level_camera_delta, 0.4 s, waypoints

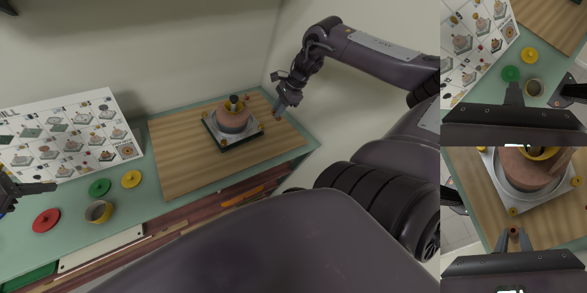R 240 429 485, -20 98 -2, -13 0 99, 21. L -499 421 151, 27 87 42, 84 0 -54, 0. Base. Head -27 54. Camera 1438, 0 82 58, 100 0 0

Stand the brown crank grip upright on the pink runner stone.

R473435535500530539479 L500500500 B500500500
